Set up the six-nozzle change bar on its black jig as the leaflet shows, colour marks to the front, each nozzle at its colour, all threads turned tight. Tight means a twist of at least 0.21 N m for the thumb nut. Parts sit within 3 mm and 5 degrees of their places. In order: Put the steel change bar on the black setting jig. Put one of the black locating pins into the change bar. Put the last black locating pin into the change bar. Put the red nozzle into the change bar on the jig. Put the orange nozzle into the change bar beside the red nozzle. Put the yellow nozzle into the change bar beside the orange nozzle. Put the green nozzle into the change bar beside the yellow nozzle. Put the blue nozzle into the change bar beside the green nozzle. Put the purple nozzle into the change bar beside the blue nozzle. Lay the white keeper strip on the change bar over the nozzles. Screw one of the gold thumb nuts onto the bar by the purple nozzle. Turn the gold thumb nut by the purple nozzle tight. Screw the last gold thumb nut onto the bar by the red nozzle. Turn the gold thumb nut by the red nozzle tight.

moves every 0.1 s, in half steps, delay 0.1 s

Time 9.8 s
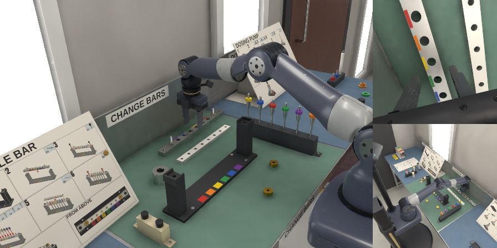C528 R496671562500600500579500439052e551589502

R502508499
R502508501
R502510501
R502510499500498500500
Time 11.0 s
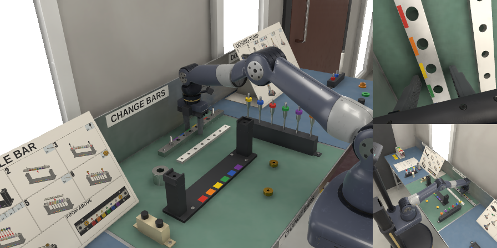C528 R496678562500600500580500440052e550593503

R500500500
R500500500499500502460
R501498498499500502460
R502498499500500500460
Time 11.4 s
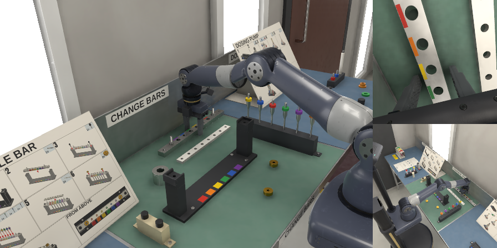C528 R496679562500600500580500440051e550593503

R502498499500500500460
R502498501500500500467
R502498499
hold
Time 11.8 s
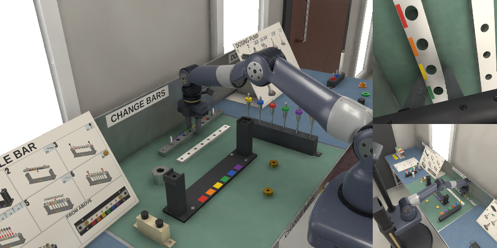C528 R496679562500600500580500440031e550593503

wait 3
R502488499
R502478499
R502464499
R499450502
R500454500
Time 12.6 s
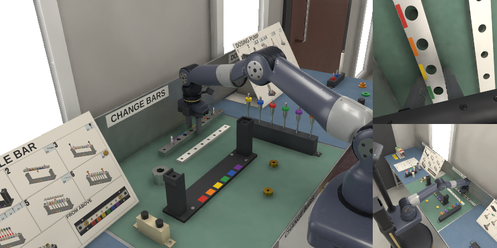C528 R496678562500600499580499440031e551592503

R500462500
hold
hold
R502488499
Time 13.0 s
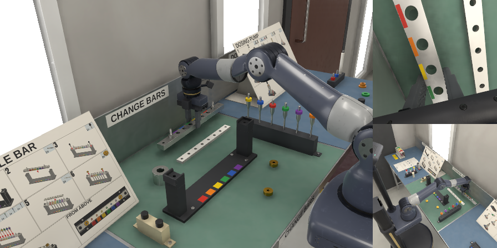C528 R496672562500600500580500440031e551589502

hold
hold
hold
R503478497
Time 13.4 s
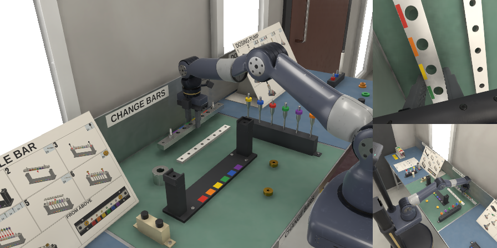C528 R496672562500600500580500440031e551589502

R503466497
R501446496
R502430494
R505406485
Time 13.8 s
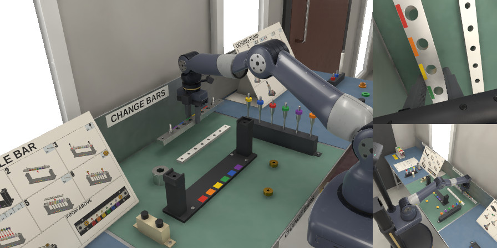C528 R496665562500600500580500440031e552587501

R509392476500502500500
R513386462500506500500
R517388451500514500500
R517404444500530500500
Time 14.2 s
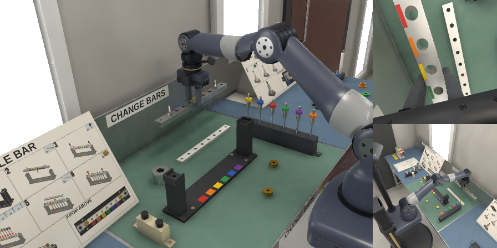C528 R499642554500600500576500435031e557570494

R516422446500544500500
R515440450500550500500
R514454454499550502500
R513462456499550502500
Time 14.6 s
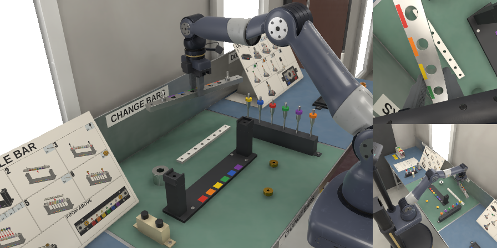C528 R501631545500600500551500414031e561560487

R515462456500550500500
R516464455500552500500
R514468452500550500500
R514470452500550500500
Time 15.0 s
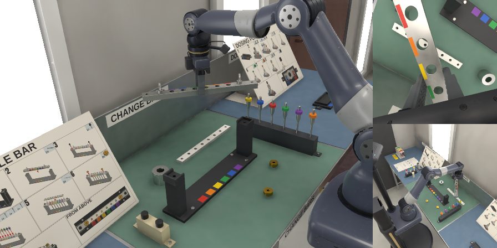C528 R504625534500600500507500400031e566550478

R516472453500550500500
R516474453499550502500
R515476450499550502500
R517478449500550500500
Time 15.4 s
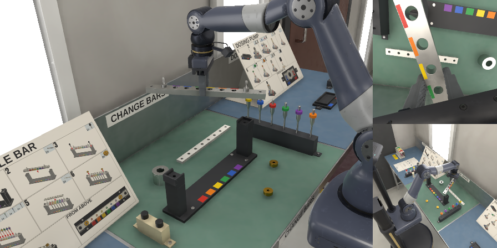C528 R507622525500600500471500404031e570545472

R517480451500548500500
R515480450500548500500
R517480451498550499500
R517482451498552501500
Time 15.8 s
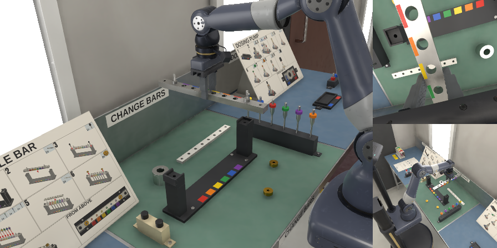C528 R510620514500600500436500423031e575540465

R517482451499552502500
R515484448500550500500
R515486450500548500500
R517488451500550500500
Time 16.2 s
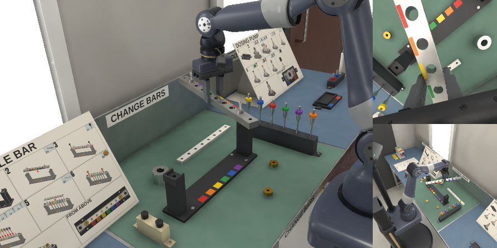C528 R513619503500600500410500456031e580536458

R517488451499550502500
R517492451499550502500
R517496451498550499500
R514498452498550499500
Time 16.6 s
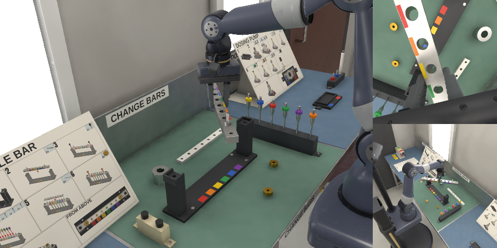C528 R516619492500600500400500495031e586533452

R516502453499550502500
R516510453499550502500
R515518456500550500500
R514534460498546499500
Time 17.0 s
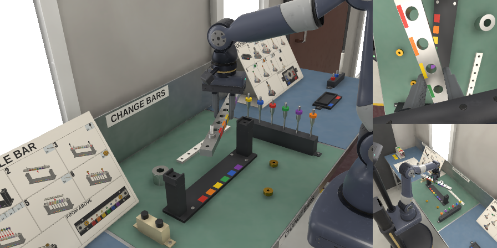C528 R519623481500600500406500535031e590531448

R512546466498540499500
R508546479500528500500
R505538491500514500500
R503522497
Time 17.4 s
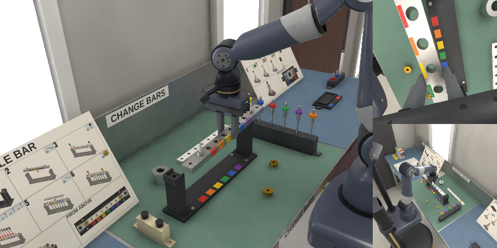C528 R521636475500600500420500560031e587532448

R502506499499502502500
R502494501
R504490501500500500500
hold
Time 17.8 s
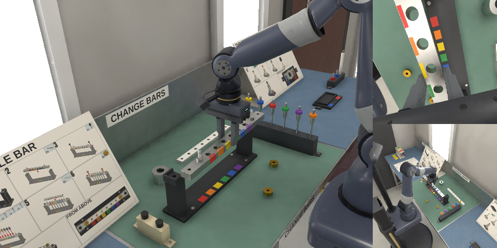C528 R520639475500600500420500561031e586532448

hold
R499488502
R494490507
R483492514499502502500
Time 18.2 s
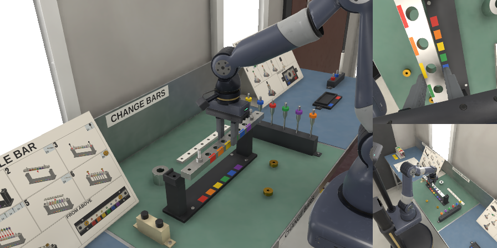C528 R520639476500600500420500560031e585533449

R475492520497502503500
R470492524497502503500
R467494526
R473496521499502502500
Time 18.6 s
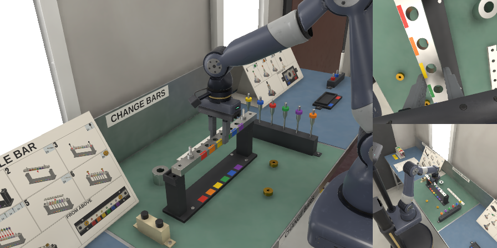C528 R514640480498600498421500562031e581534451

R483500514498502501500
R496502507
R501502504
R507496504
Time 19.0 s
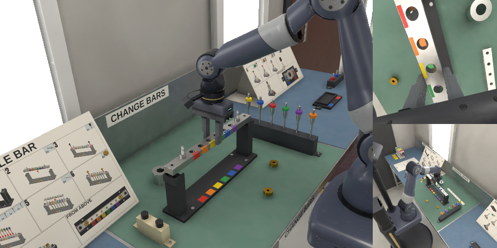C528 R510642483498600497422501562031e576537454

R508492507502500501500
R508494507502500499500
R505498504505500497500
R502500499
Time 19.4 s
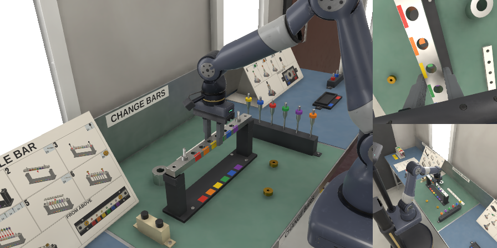C528 R511644484499600499422500562031e575537455

R502500499
R503500497500500500500
R503498497
hold
hold
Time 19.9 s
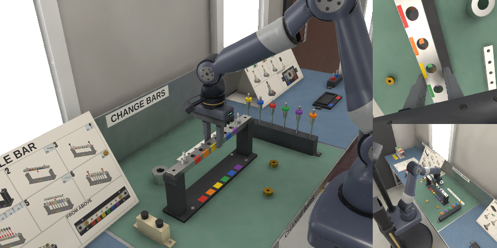C528 R511645484500600500422500562031e574537455

R502488499
hold
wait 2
R502498501500500500517
hold
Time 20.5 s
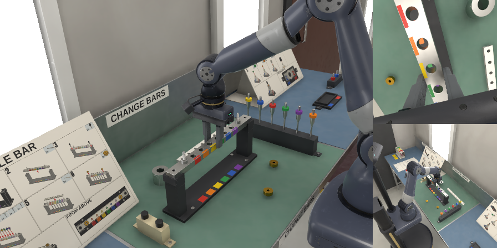C528 R511645484500600500422500562031e574537455

hold
hold
hold
hold
hold
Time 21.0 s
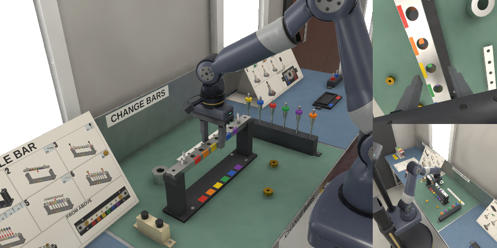C528 R511645484500600500422500562048e574538455

hold
hold
hold
R504500501
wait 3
R502488499
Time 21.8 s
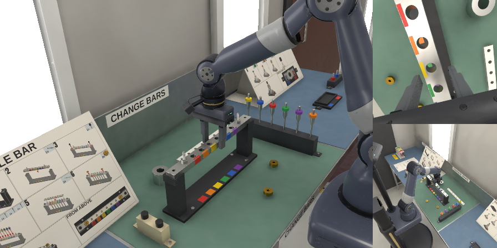C528 R511646484500600500422500562048e574538455

R501472496
R495444490500494500500
R488422478500486500500
R471428452500468500500
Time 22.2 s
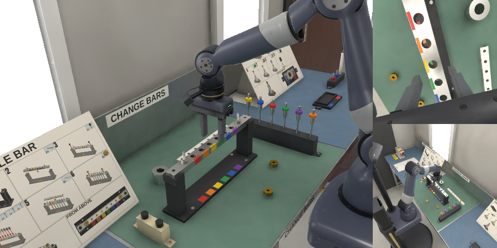C528 R510637482500600500420500560048e577536453

R451446425500448500497
R440472407500436500500
R435494401500430500500
R434508399500428500500
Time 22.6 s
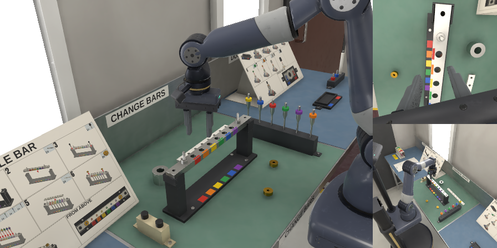C528 R499627465500600500403500523045e576535448

R435516401500428500497
R437526404500430500500
R436536406498428499500
R441550411498428501500
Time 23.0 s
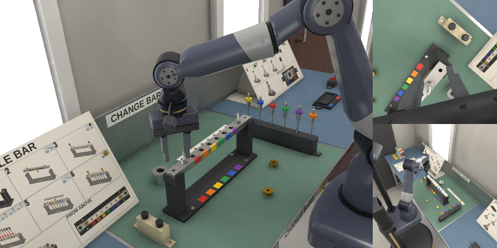C528 R484632443500600501405501469042e564541441

R447564419499430502500
R460578438499440502500
R474584461499454502497
R487570481499474502497
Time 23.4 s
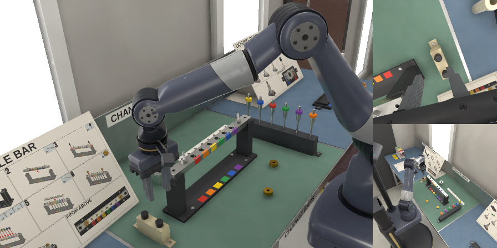C528 R473649427500600500433500425041e549552433

R498550493500488500500
R502530501
R502516501
hold
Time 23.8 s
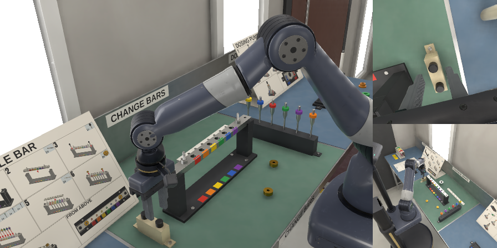C528 R472657426500600500438500422039e545555433

hold
hold
hold
R505514504500500500497
R507528506
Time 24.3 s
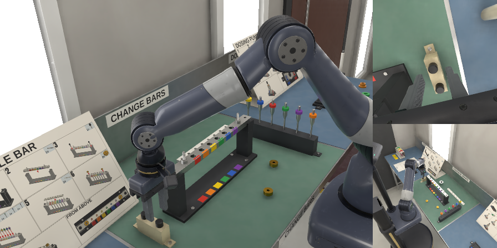C528 R472658426500600500438500422039e545556433

R505536506
R503534503
R502526501
R502512501
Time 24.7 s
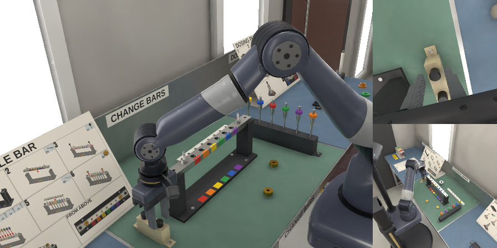C528 R473666427500600500438500422036e543558433

hold
hold
R502498501499500502464
hold
